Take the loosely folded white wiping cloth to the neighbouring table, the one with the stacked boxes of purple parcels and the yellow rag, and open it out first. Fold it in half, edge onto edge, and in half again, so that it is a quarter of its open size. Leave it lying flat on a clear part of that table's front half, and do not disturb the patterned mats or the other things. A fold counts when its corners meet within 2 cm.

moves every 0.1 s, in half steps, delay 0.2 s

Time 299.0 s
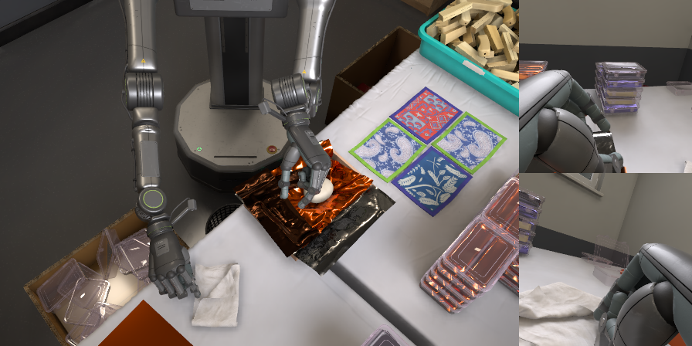C556 R463767338543572446506438422000t525552595i521555648m508552588r488548579l474546571e422731470 L522721378471573438426524563018t518469648i518419649m507448588r488452579l474454571e536752485

R496462539
R496460552
R497462560
R499468566
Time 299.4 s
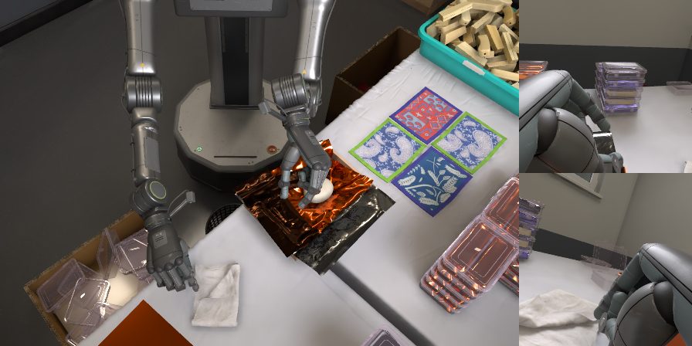C556 R463762341543572446506438422000t525552595i521556648m508552588r488548579l474546571e420738474 L522721378471573438426524563018t518469648i518419649m507448588r488452579l474454571e536752485

R500474563
R500480555
R499486540
R500492525
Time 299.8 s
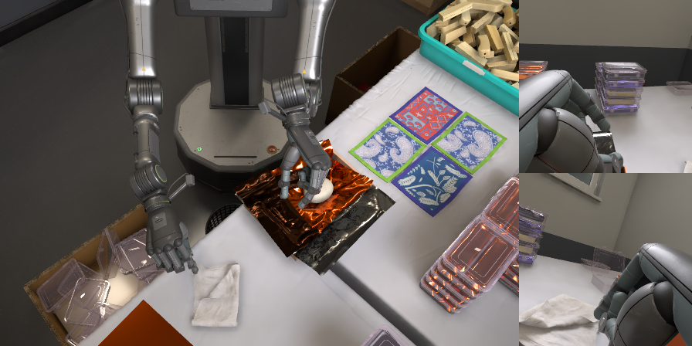C556 R462757351543572446506438422000t525552595i521556648m508552588r488548579l474546571e418749482 L522721379471573438426524563018t518469648i518419649m507448588r488452579l474454571e536752485

R500496513
hold
hold
R501496502
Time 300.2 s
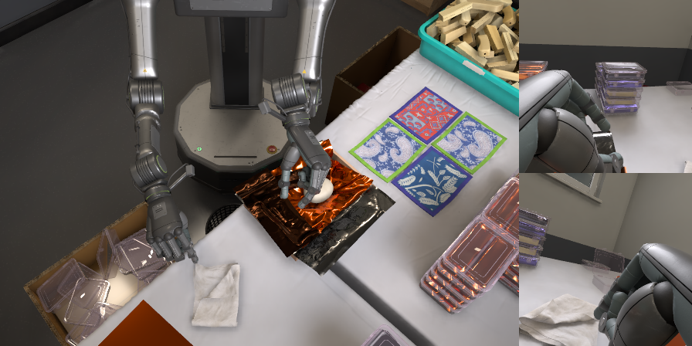C556 R462756356543572446506438422000t525552595i521556648m508552588r488548579l474546571e418754486 L522721378471573438426524563018t518469648i518419649m507448588r488452579l474454571e536752485

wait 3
R501498497
R501500497
R501500497
hold
hold
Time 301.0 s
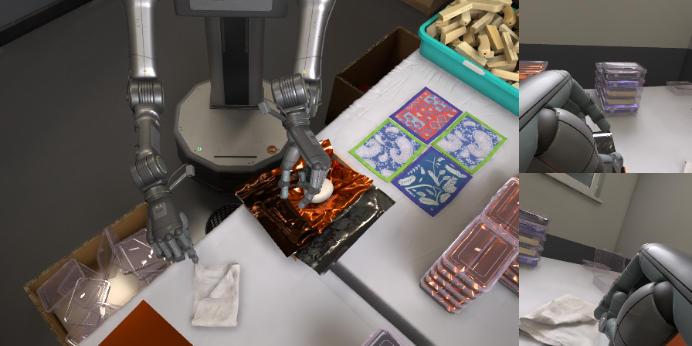C556 R462756355543572446506438422000t525552595i521556648m508552588r488548579l474546571e418753485 L522721378471573438426524563018t518469648i518419649m507448588r488452579l474454571e536752485

hold
R503512501
R504528501502502499500
R507542502
R508544504504502501500
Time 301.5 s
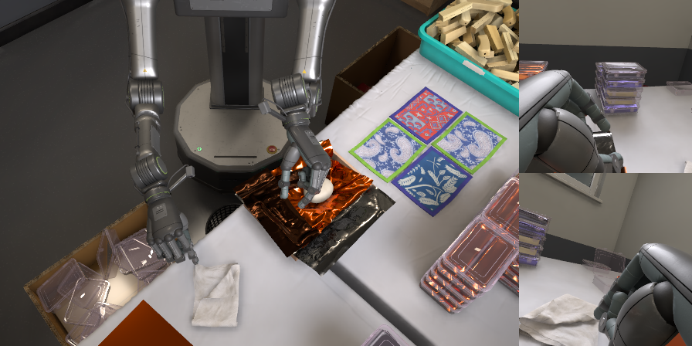C556 R462757355543572446506438422000t525552595i521556648m508552588r488548579l474546571e418753485 L522721378471573438426524563018t518469648i518419649m507448588r488452579l474454571e536752485

R506538504
R503530503
R503526501
R502524499
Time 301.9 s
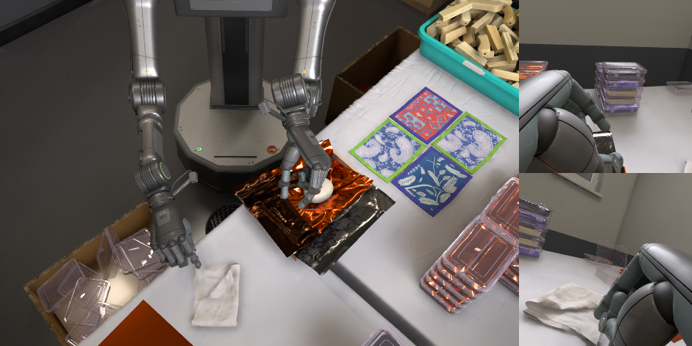C556 R463764355543573447505439421000t525552595i521556648m508552588r488548579l474546571e420754486 L522721378471573438426524563018t518469648i518419649m507448588r488452579l474454571e536752485

R501518497500502500500
R500510494
R501502491
R501498489499502503500
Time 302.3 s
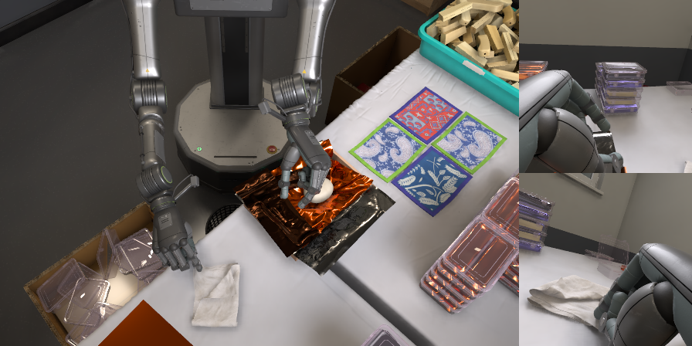C556 R463768355543573447505440420000t525552595i521556648m508552588r488548579l474546571e420754486 L522721378471573438426524563018t518469648i518419649m507448588r488452579l474454571e536752485

R499496492
hold
hold
hold
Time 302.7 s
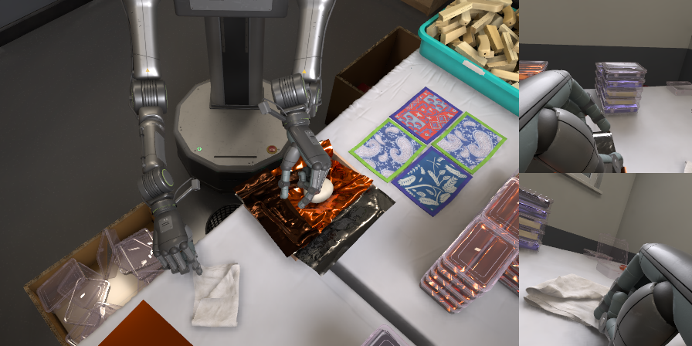C556 R463769353542573446505439421000t525552595i521556648m508552588r488548579l474546571e421752485 L522721378471573438426524563018t518469648i518419649m507448588r488452579l474454571e536752485

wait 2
R501500502
R501502502
R502502499
R501498496
R500496494
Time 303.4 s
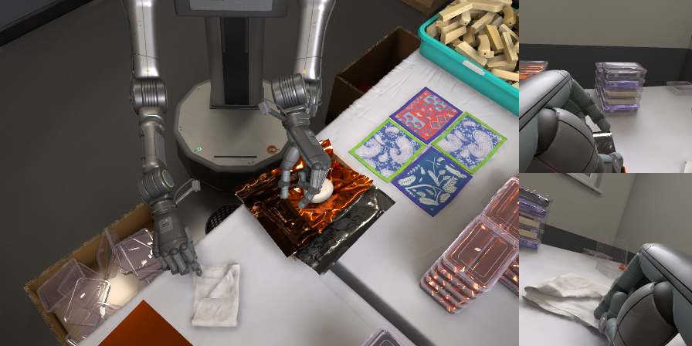C556 R463769352541574446505439421000t525552595i521556648m508552588r488548579l474546571e421752484 L522721378471573438426524563018t518469648i518419649m507448588r488452579l474454571e536752485

R499496492
R500498494
hold
hold
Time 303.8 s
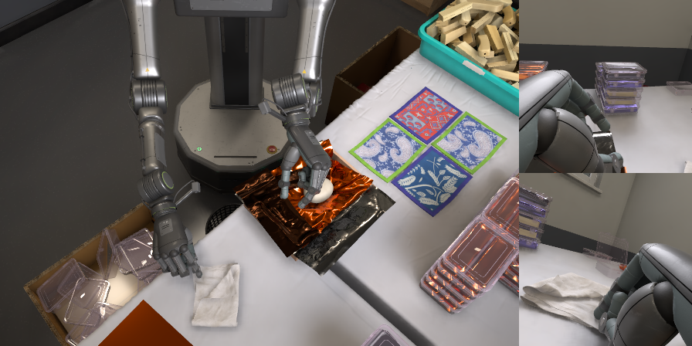C556 R463770351541573446505439421000t525552595i521556648m508552588r488548579l474546571e421751483 L522721378471573438426524563018t518469648i518419649m507448588r488452579l474454571e536752485

hold
Ri499501500
hold
hold
R499498504i499503501
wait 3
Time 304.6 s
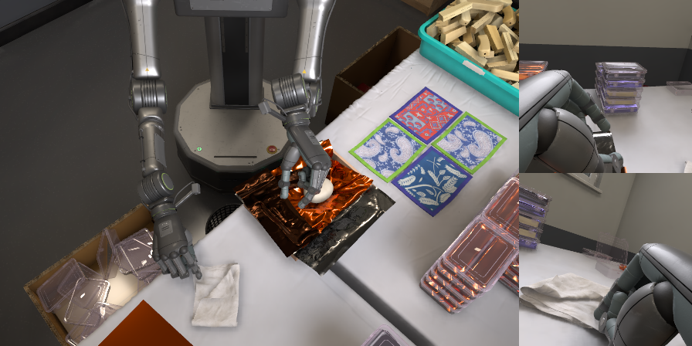C556 R463770350541573446505439421000t525552595i521556648m508552588r488548579l474546571e421750483 L522721378471573438426524563018t518469648i518419649m507448588r488452579l474454571e536752485

hold
R500496500
R501496497
R502496493
R502496493
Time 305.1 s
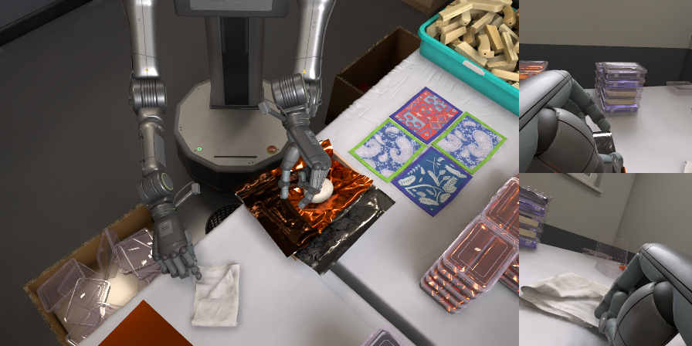C556 R463770350541573446505439421000t525553595i520558648m508552588r488548579l474546571e421750483 L522721378471573438426524563018t518469648i518419649m507448588r488452579l474454571e536752485

hold
R502496499
hold
Ri500499500
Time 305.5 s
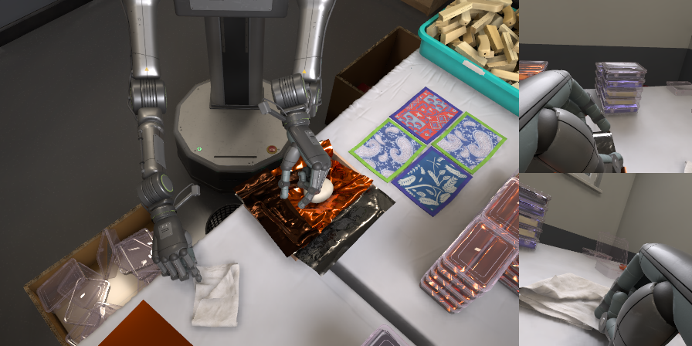C556 R463770349541574446505439421000t525553595i520558648m508552588r488548579l474546571e421748481 L522721378471573438426524563018t518469648i518419649m507448588r488452579l474454571e536752485

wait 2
R505496503
R507496502
R511496501i500499500
R511498501
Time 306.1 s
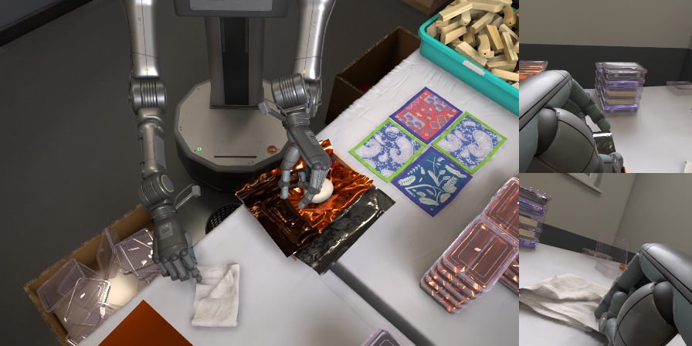C556 R464770349541573446505439421000t525553595i520557648m508552588r488548579l474546571e421748481 L522721378471573438426524563018t518469648i518419649m507448588r488452579l474454571e536752485

hold
Ri500501500
hold
hold
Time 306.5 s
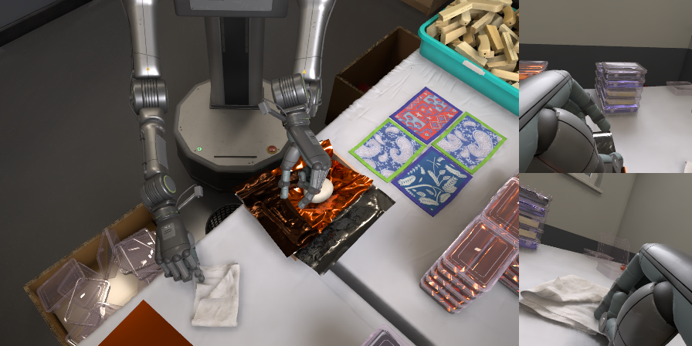C556 R465770348541573446505439421000t525552595i521555648m508552588r488548579l474546571e422747480 L522721378471573438426524563018t518469648i518419649m507448588r488452579l474454571e536752485

R501492504i499503501
R501484504
R497474505i499504501
R490466508i500502501
R478460516i500501500
R468458525
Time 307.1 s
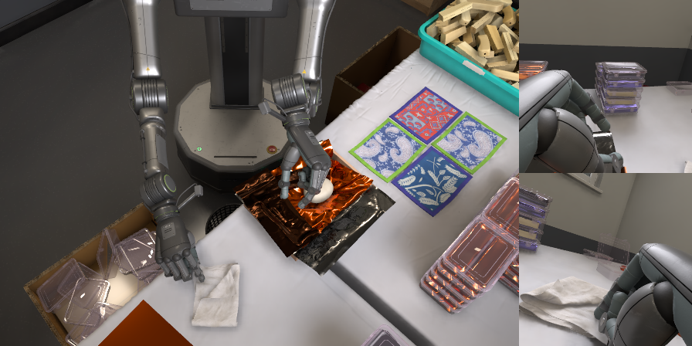C556 R465768348541574446505439421000t525552595i521556648m508552588r488548579l474546571e422747480 L522721378471573438426524563018t518469648i518419649m507448588r488452579l474454571e536752485

R460462532
R458468533i500499500
R468480524i500500501
Ri500499500
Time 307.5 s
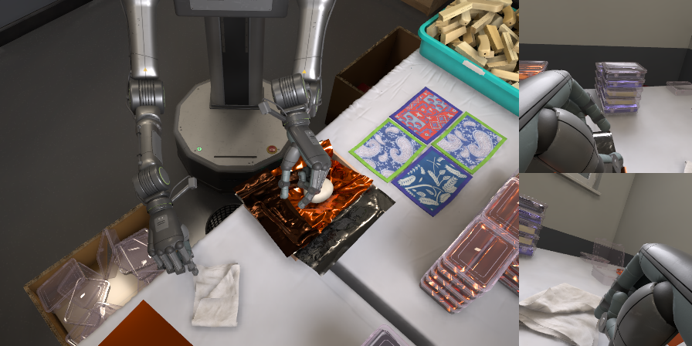C556 R460762352541574446504439421000t525553595i521557648m508552588r488548579l474546571e417752484 L522721378471573438426524563018t518469648i518419649m507448588r488452579l474454571e536752485

R494496506
hold
hold
hold
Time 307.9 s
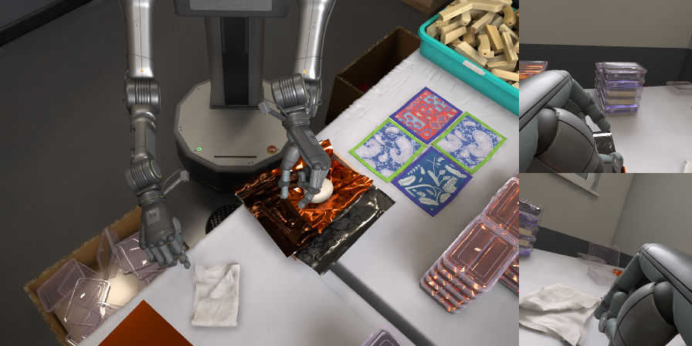C556 R457760354541574446505439421000t525553595i521557648m508552588r488548579l474546571e416753485 L522721378471573438426524563018t518469648i518419649m507448588r488452579l474454571e536752485

R528498507500498506500
R555500513500498513500
R580502519501498516500
R584504522502500518500
R577508522503502516500
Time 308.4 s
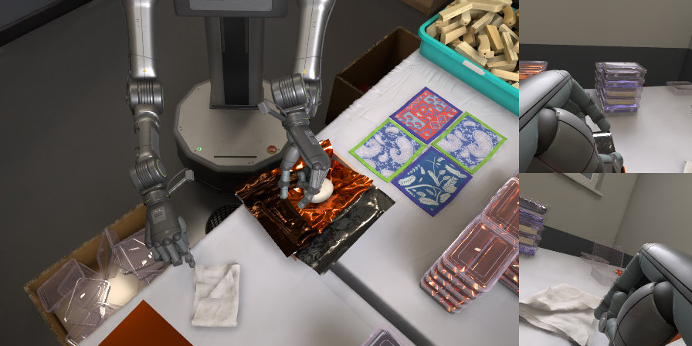C556 R461761355539575446508440421000t525553595i521556648m508552588r488548579l474546571e418753485 L522721378471573438426524563018t518469648i518419649m507448588r488452579l474454571e536752485

R563514519503504516500
R546522512504506513500
R533526504504506513500
R520524502504508511500
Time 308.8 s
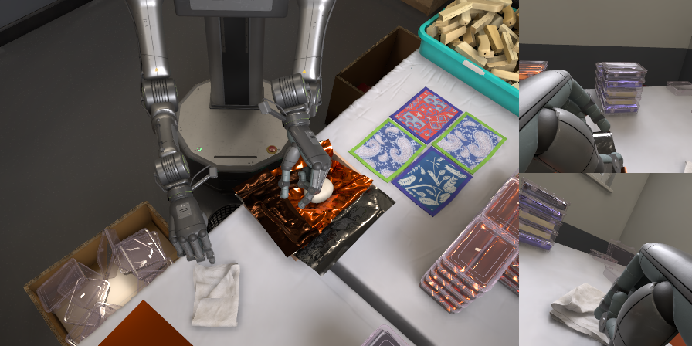C556 R473763358531579447512442420000t525553595i521556648m508552588r488548579l474546571e428754487 L522721378471573438426524563018t518469648i518419649m507448588r488452579l474454571e536752485

R511520501503508509500
R507516502503508508500
R503514501500508506500
R502508499499506504500
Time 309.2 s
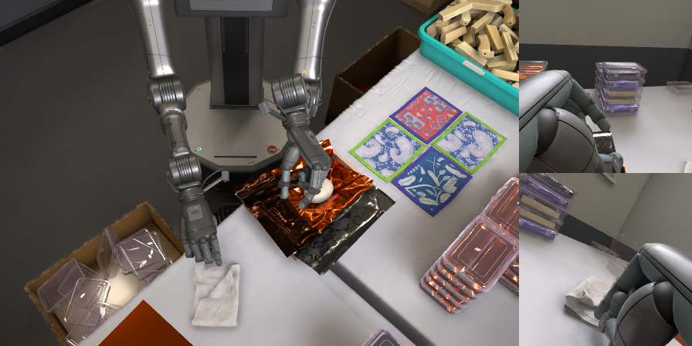C556 R476767358524582448512444418000t525553595i521556648m508552588r488548579l474546571e434753487 L522721378471573438426524563018t518469648i518419649m507448588r488452579l474454571e536752485

R501504502
R501500502501502502500
hold
hold
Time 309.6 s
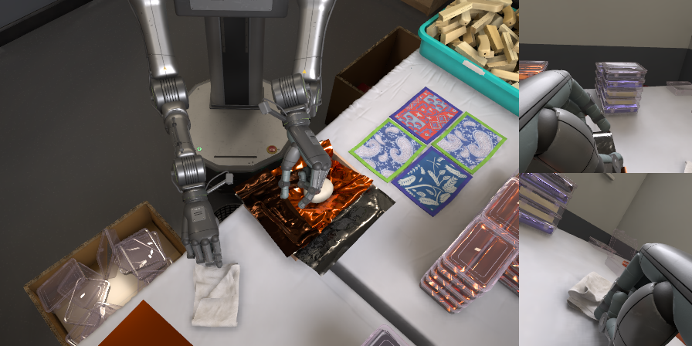C556 R476769358520583447511445417000t525553595i521556648m508552588r488548579l474546571e436753488 L522721378471573438426524563018t518469648i518419649m507448588r488452579l474454571e536752485

hold
R498500501
hold
R498500501
hold
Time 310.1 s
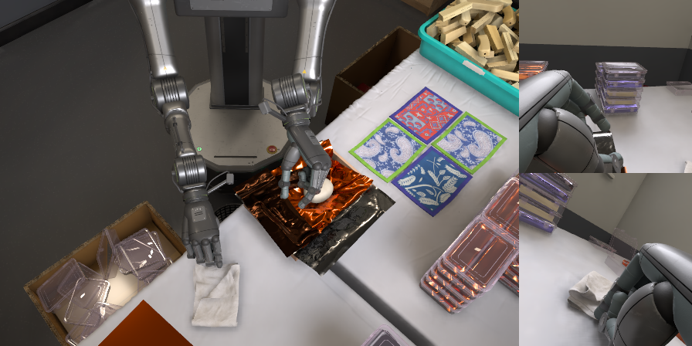C556 R476769358520583448511445417000t525553595i521556648m508552588r488548579l474546571e436753488 L522721378471573438426524563018t518469648i518419649m507448588r488452579l474454571e536752485

hold
Ri500501500
hold
R498498501
hold
Ri499503501
hold
Ri499504501
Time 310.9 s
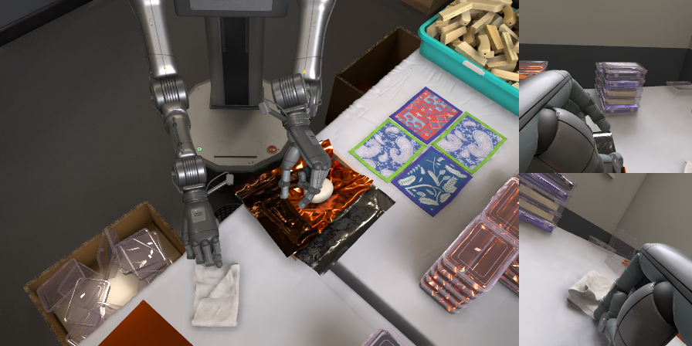C556 R476769358520583448511445417000t525552595i521556648m508552588r488548579l474546571e436753487 L522721378471573438426524563018t518469648i518419649m507448588r488452579l474454571e536752485

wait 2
R505498503i499505501
R509498503
R513498502
R516498503i499506502
hold
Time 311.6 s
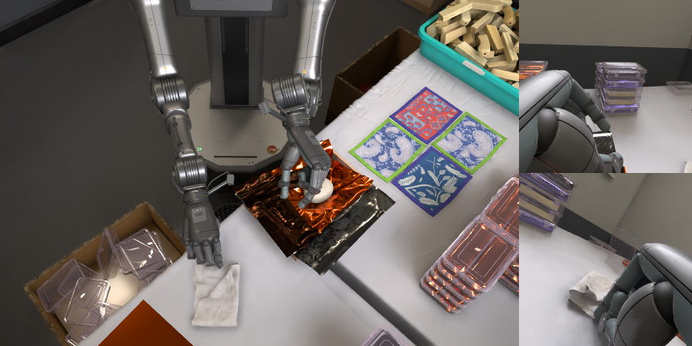C556 R477769358520583448511445417000t525552595i521556648m508552588r488548579l474546571e436753487 L522721378471573438426524563018t518469648i518419649m507448588r488452579l474454571e536752485

hold
Ri500501500
Ri500497499
Ri501496499
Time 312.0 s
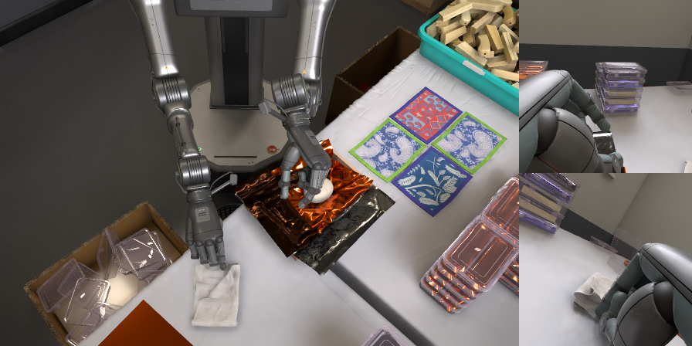C556 R479770358520583448511445417000t525553595i520561650m508552588r488548579l474546571e437752487 L522721378471573438426524563018t518469648i518419649m507448588r488452579l474454571e536752485

hold
hold
R498498507
Ri500498499
R500500506
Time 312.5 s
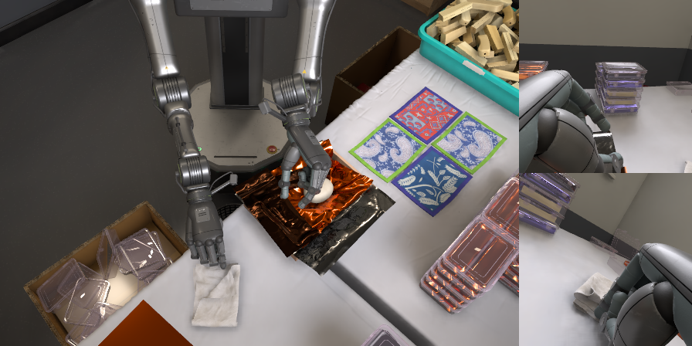C556 R479769358520583448511445417000t525553595i521558649m508552588r488548579l474546571e437752487 L522721378471573438426524563018t518469648i518419649m507448588r488452579l474454571e536752485

hold
Ri499500500
Ri499501501
hold
R499498503i500498499
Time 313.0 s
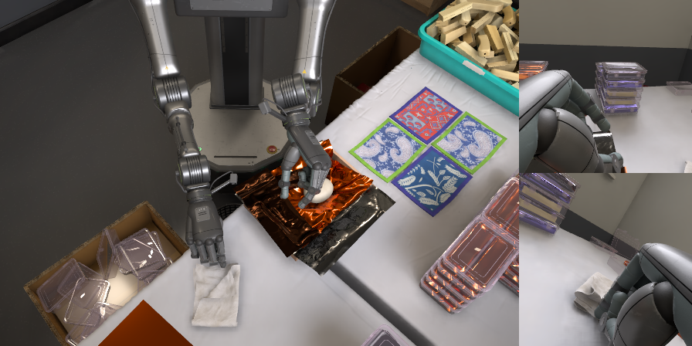C556 R479770358520583448511445417000t525553595i520557648m508552588r488548579l474546571e438753488 L522721378471573438426524563018t518469648i518419649m507448588r488452579l474454571e536752485

hold
R503498503
R508498504i500501500
R510498505
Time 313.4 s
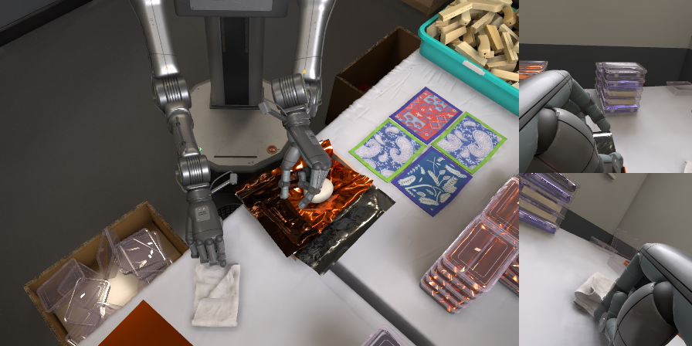C556 R479769358520583448511445417000t525552595i521555648m508552588r488548579l474546571e438753488 L522721378471573438426524563018t518469648i518419649m507448588r488452579l474454571e536752485

R512498504
Ri499502501
hold
Ri499503501
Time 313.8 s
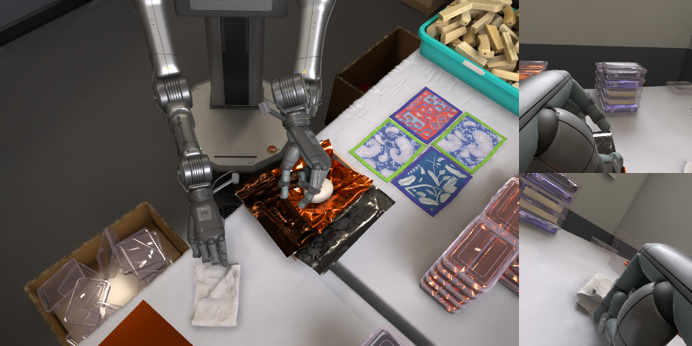C556 R480769359520583448511445417000t525552596i521555647m508552588r488548579l474546571e438753488 L522721379471573438426524563018t518469648i518419649m507448588r488452579l474454571e536752485

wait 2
R501492502i499502501
R499486503
R490480501
R478480497
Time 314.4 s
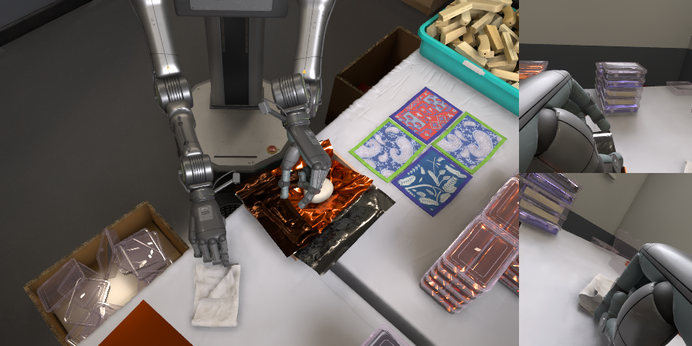C556 R481769359520583448511445417000t525552595i520557648m508552588r488548579l474546571e439753488 L522721378471573438426524563018t518469648i518419649m507448588r488452579l474454571e536752485

R468490494i500499500
R469500489
R476510491
R488516496
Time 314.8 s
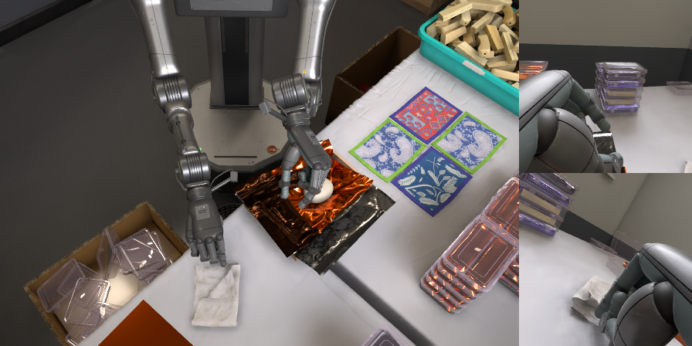C556 R478767358520583448511445417000t525553595i520558649m508552588r488548579l474546571e437752488 L522721378471573438426524563018t518469648i518419649m507448588r488452579l474454571e536752485

hold
R499506503
hold
hold
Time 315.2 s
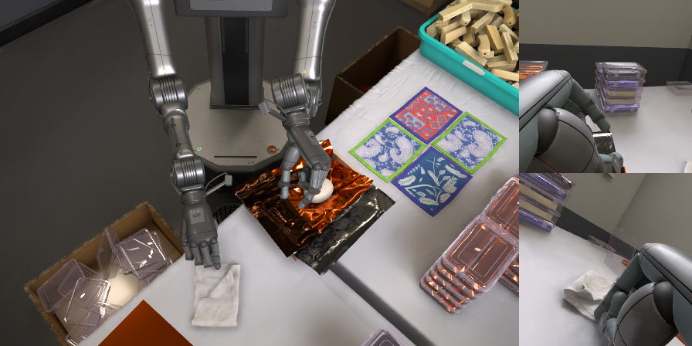C556 R475769357520583448511445417000t525553595i521556648m508552588r488548579l474546571e435752487 L522721378471573438426524563018t518469648i518419649m507448588r488452579l474454571e536752485

hold
R505500503
R509500503
R513500502
R516500503
hold
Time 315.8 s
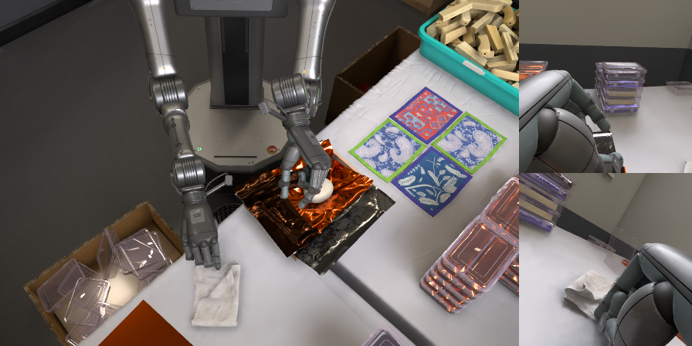C556 R476770357520583448511445417000t525553595i520557648m508552588r488548579l474546571e435752487 L522721379471573438426524563018t518469648i518419649m507448588r488452579l474454571e536752485

Ri500501500
hold
hold
R507500502i499503501
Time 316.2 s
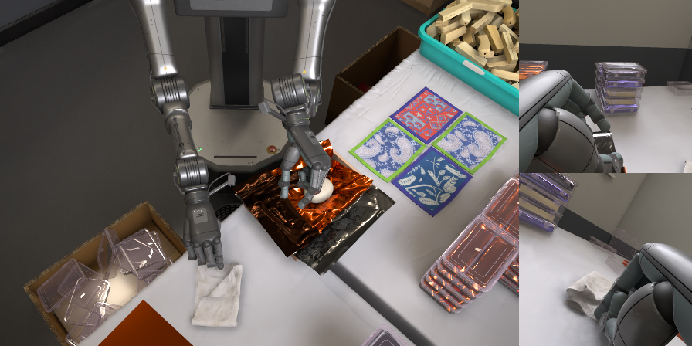C556 R477770357520583448511445417000t525552595i521556648m508552588r488548579l474546571e437752487 L522721378471573438426524563018t518469648i518419649m507448588r488452579l474454571e536752485

R509500503
R513500502
R511500502i500501500
R509498501
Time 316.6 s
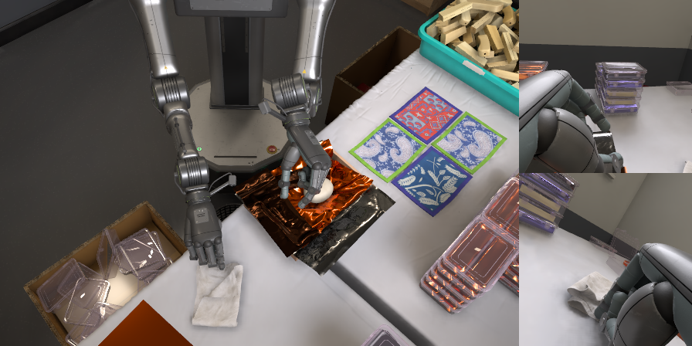C556 R478770357520583448511445417000t525552595i520558649m508552588r488548579l474546571e437752487 L522721379471573438426524563018t518469648i518419649m507448588r488452579l474454571e536752485

hold
Ri500502501
hold
hold
